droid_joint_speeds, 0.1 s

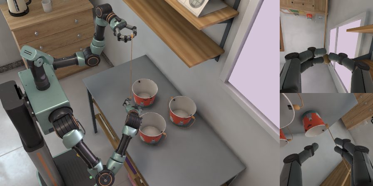R joints 13 48 128 86 -69 -87, 489 -176 294, 44 75 -49, -67 64 37, 38, tips 0 -28 146, 12 27 146, -12 27 146. L joints 84 -12 84 64 -96 -102, 533 -72 699, 20 -96 -18, 98 20 0, 6, tips 0 13 130, 12 -8 130, -12 -13 131. Torso joints 696. Base. Camera -13 -1003 1576, 35 53 -77, 86 -51 4

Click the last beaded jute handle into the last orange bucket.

[0.09, -1.06, -0.07, -1.00, -0.80, -0.19, 0.70, 0.000, 0.000, 0.000, 0.000, 0.000, 0.000, 0.000, 0.000, 0.000, 0.00, 0.00, 0.01, 0.00, 0.00, 0.01, 0.98, 0.000, 0.000, 0.000, 0.000, 0.000, 0.000, 0.000, 0.000, 0.000, 0.000, 0.000, 0.000, 0.00]
